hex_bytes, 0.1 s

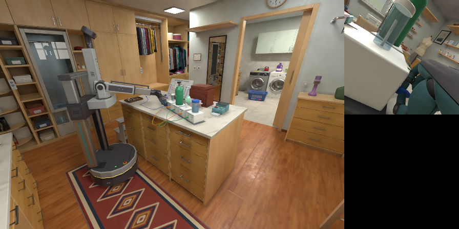R -88 562 1593, 27 90 -34, 33 -42 -84, 0, tips 17 37 104, 19 59 104, 7 33 70, -8 28 64, -18 31 56. Base. Camera 1475, -1 39 92, 100 3 0

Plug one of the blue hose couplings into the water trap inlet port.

8137F97FF800800800FFF800800800800800800800800800800800800800800800800800800
